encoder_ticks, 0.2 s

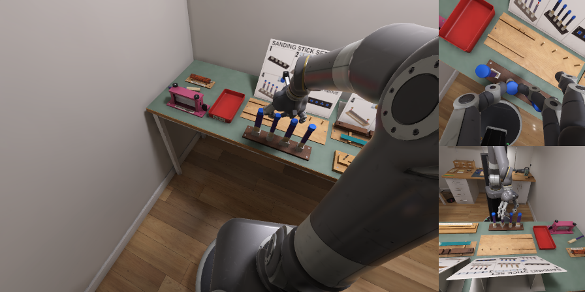R joints 16 5 15 121 -6 38 65, 578 -1 173, 38 4 -92, 18 -98 3, 19, tips 0 -22 174, 30 95 176, 0 21 177, -30 94 176. Torso joints 712. Base. Camera 9 166 715, 57 8 -82, 13 -99 0
2229,2105,2215,3420,1977,2476,2793,19,0,-22,174,30,95,176,0,21,177,-30,94,176,712,0,0,2048

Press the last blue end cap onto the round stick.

2227,2107,2214,3420,1977,2474,2795,4,0,5,162,30,95,176,0,-21,155,-30,93,177,711,0,0,2048
